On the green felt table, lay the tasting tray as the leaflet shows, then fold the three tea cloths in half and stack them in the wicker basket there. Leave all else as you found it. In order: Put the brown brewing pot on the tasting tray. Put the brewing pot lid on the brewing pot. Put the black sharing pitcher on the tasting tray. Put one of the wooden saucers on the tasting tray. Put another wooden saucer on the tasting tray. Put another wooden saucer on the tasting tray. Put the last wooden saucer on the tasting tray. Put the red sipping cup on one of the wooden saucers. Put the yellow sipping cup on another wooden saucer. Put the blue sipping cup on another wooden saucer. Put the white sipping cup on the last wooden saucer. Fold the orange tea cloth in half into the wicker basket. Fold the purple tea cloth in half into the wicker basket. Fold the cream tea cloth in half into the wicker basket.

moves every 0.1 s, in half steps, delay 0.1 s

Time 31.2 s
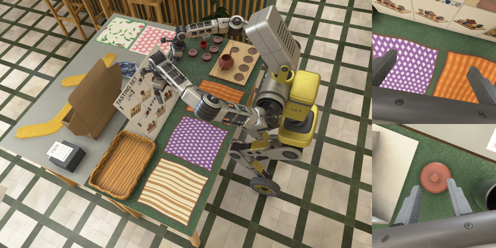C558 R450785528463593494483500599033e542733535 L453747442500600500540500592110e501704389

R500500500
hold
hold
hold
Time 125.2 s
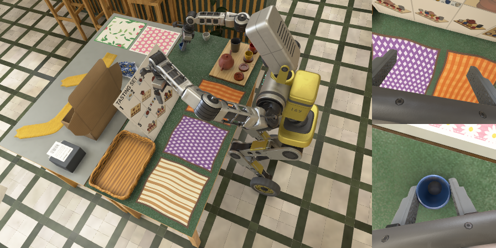C558 R466793572466594498492500600046e554739552 L453747442500600500540500592110e501704389

R511458497500500500497
R523462492500500500497
R529464488500500500497e540466528
R531464489500500500497e537466524
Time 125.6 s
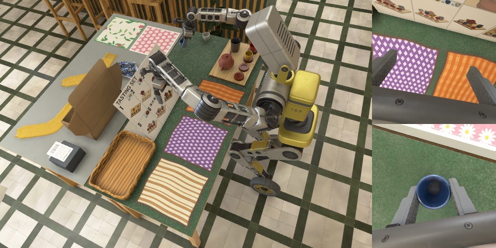C558 R469785571466594498492499600046e559733556 L453747442500600500540500592110e501704389

R531464489
R533466488498498499500
R547470480498488499500
R565476471500478500500
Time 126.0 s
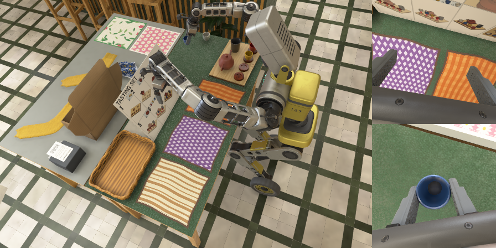C558 R477776567466594496489500599046e568728561 L453747442500600500540500592110e501704390

R574480467500472500497
R576480468500472500500e570488530
R574480467498470499500e567490524
R574480467498470499500
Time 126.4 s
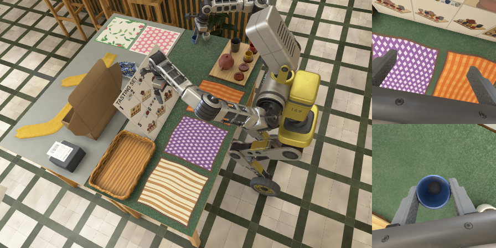C558 R491773561466594491472499596046e584726568 L453747442500600500540500592110e501704390

R571484468499470497500
R568488470501468498500
R566490469500468500500
R567492472498468499500
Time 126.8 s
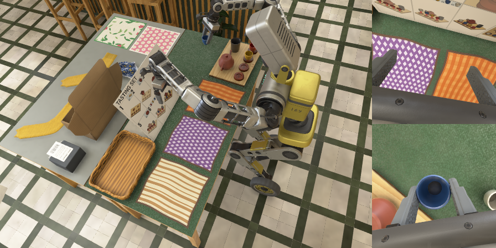C558 R506769554470594484451499587046e596728571 L453747442500600500540500592110e501704390

R565490471498468499500
R566490469500468500500e547506505
R566490469500468500500e546506504
R566492469501468498500e544508503
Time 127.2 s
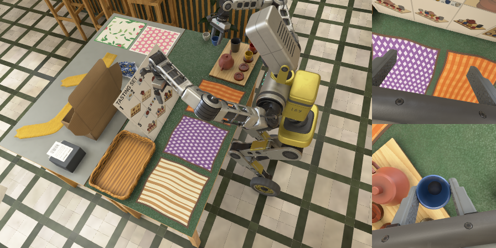C558 R520767548474594477432499573046e606730572 L453747442500600500540500592110e501704390

R561496469499470497500
R559498465498472499500
R555498464500474500500
R555500464500474500500
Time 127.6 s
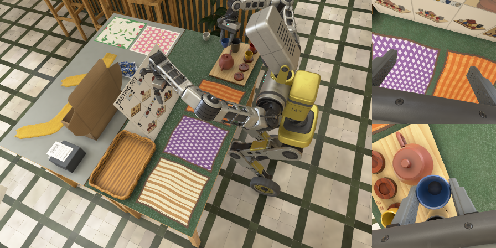C558 R535766540481594471416499555046e614733573 L453747442500600500540500592110e501704390

R555500464500472500500
R557500465498472499500
R555500464499474497500
R553502464501476498500
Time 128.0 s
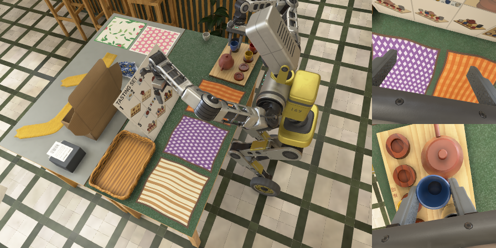C558 R546766533486594468408500539046e619736572 L453747442500600500540500592110e501704390

R541510465500484500500
R527518469
R518524471
R516524470
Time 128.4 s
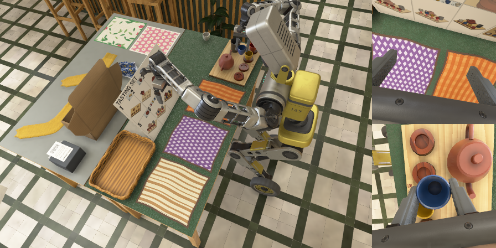C558 R554770525489594467405500530046e623738572 L453747442500600500540500592110e501704389

R518522471
R516524474
R509528482
R504530493
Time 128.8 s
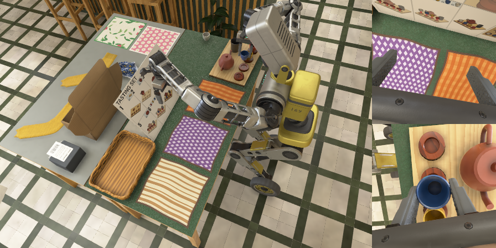C558 R557774520489594467405500531046e624739572 L453747442500600500540500592110e501704389

R501532498
R499534497
R499534497
R499530497
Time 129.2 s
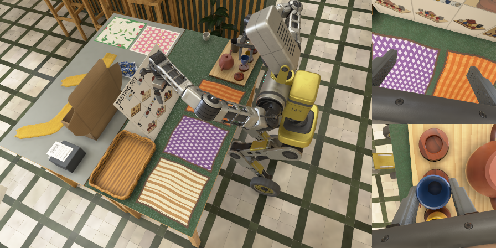C558 R557781519489594467405500531046e625741572 L453747442500600500540500592110e501704389

R500518500
R500506500
hold
hold
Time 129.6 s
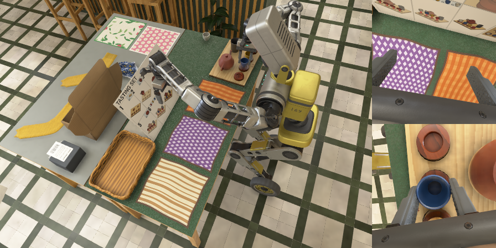C558 R557785519489594467405500531046e626742572 L453747442500600500540500592110e501704389

R501504498
R499508497
R499508497
R500506500
R500506500
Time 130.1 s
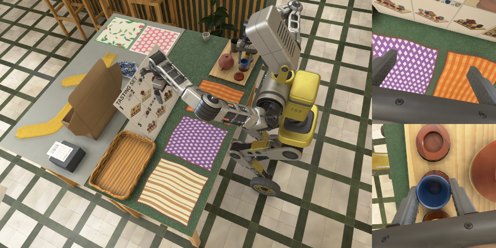C558 R557786519489594467405500531046e625742572 L453747442500600500540500592110e501704389

R500508500
R500508500
R500506500
hold
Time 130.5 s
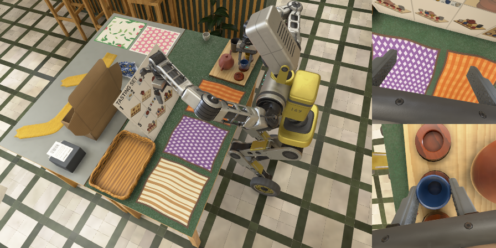C558 R557788519489594467405500531046e626742572 L453747442500600500540500592110e501704389

hold
hold
R500500500500500500516
hold
hold
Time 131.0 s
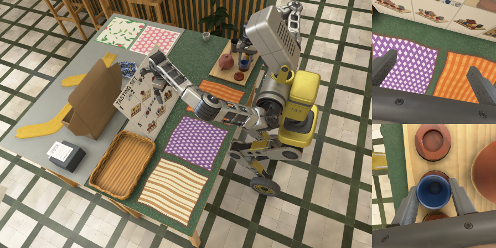C558 R557788519489594467405500531062e626742572 L453747442500600500540500592110e501704389

hold
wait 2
R500482500
R500464500
R500456500
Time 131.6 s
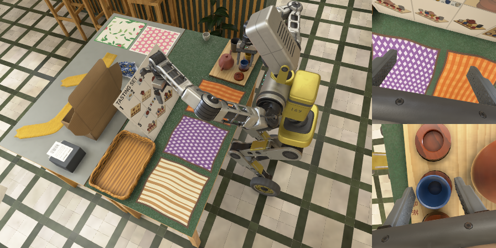C558 R557785519489594467405500531062e625742572 L453747442500600500540500592110e501704389

R500456500
R496458507
R495460513e496484498
R494460515
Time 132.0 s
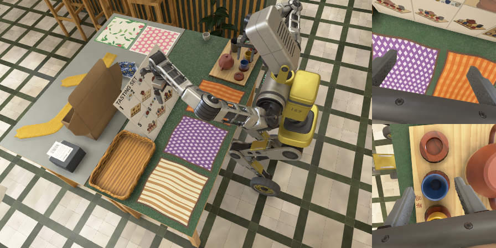C558 R556776520489594467405500531062e624739572 L453747442500600500540500592110e501704389

R492462519
R479474536504508497500
R463486557509518496500
R454492566512522495500
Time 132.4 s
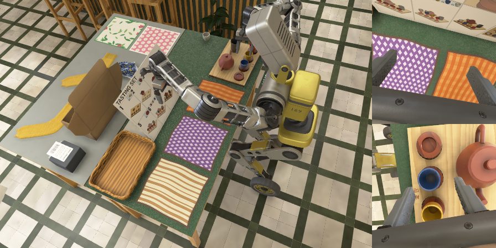C558 R553769526489595469406500534062e622736572 L453747442500600500540500592110e501704389

R453492568512524495500
R451496571511526492500
R449502575511528492500
R446506578511528492500e462478500
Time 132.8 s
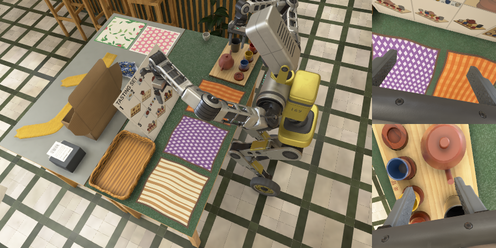C558 R543768541489597479414501551062e614733573 L453747442500600500540500592110e501704389

R446504578511530492500e458476498
R446504578511530492500e454478496
R446504578511530492500
R446504578513528493500
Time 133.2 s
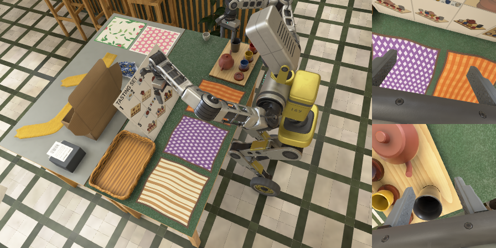C558 R531769558492599488427502568062e604729572 L453747442500600500540500592110e501705390

R447506576511528492500
R448512568508522493500
R450518560506516497500
R452524556506514497500e446494487
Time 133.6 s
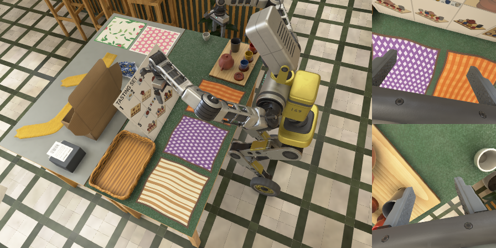C558 R520771573496600496441501580062e592727570 L453747442500600500540500592110e501704390

R452524556505512496500
R452522556505512496500
R454526553505512496500
R463530539
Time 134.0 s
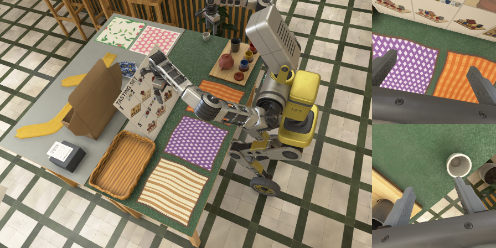C558 R510776585500600499449501586062e578728566 L453747442500600500540500592110e501704389

R475532525
R481534519
R484534517
R488534510
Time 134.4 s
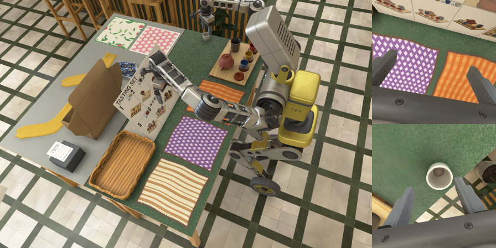C558 R505783591501600500450500587062e571732564 L453747442500600500540500592110e501704389

R495530504
R500530500
R500530500
R500530500
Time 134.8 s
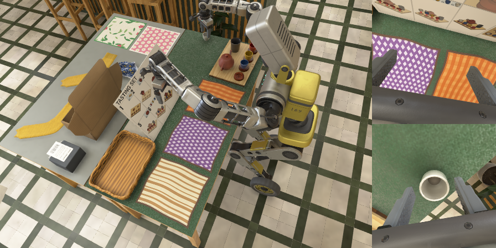C558 R504790591500600500450500587062e571735564 L453747442500600500540500592110e501704389

R500528500
R502516501
R502506501
hold
